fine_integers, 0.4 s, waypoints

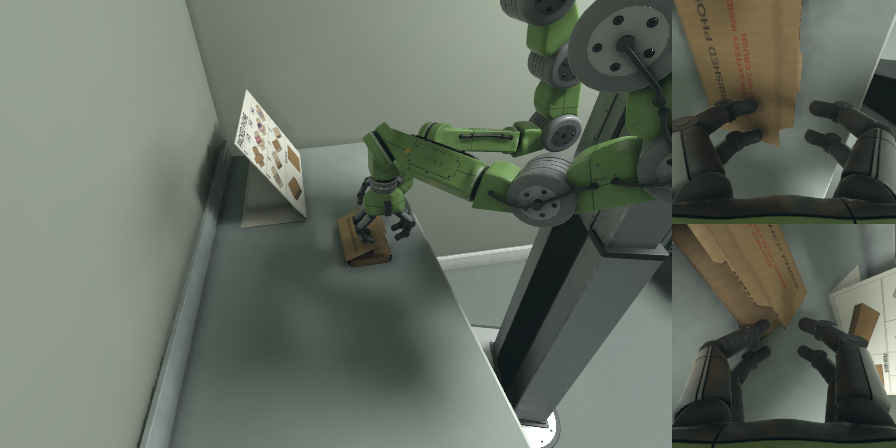R 412 -111 50, 66 18 -73, 75 -24 62, 31, tips 18 -22 146, 18 24 147, -18 24 146, -18 -24 147. L 365 32 55, -2 0 -100, -96 -28 2, 50, tips 18 32 130, 18 -34 132, -18 -31 130, -18 32 130. Base. Camera 346 709 643, 15 -76 -63, -99 -15 -5
41242,-11140,4989,20458,17108,9618,3054,1819,-2233,14588,1842,2421,14686,-1842,2418,14642,-1842,-2420,14672,36501,3242,5452,25000,-18771,-208,5042,1841,3225,13034,1842,-3416,13232,-1842,-3143,13015,-1842,3182,13039,0,0,0

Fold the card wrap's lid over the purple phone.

39947,-11786,4568,20259,17279,9504,1737,1848,-1669,14488,1842,1256,14377,-1842,1365,14342,-1842,-1299,14361,36286,3089,4928,24243,-17831,-1545,4987,1841,3230,13026,1842,-3378,13234,-1842,-3129,13013,-1842,3133,13020,2,-3,-1
